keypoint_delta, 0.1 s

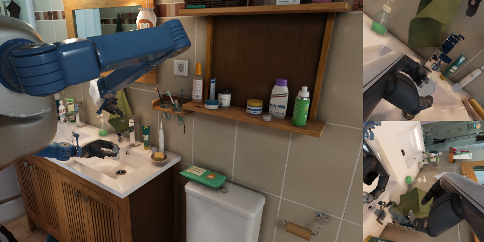R -363 446 1385, 40 72 57, -82 -1 58, 25, tips 22 34 177, 22 100 178, 9 62 105, -14 57 94, -31 56 84. L -383 673 1351, 94 33 -1, -1 -1 -100, 34, tips 21 -39 176, 34 -94 177, 9 -94 177, -14 -61 80, -31 -59 73. Camera 1544, 0 33 94, 100 -1 0

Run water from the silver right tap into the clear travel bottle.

R501500500504500497497500502t500500500i500499500m500500500r500500500l500500500 L500500500500500515500500486t501478494i499510497m500511496r500500500l501500500
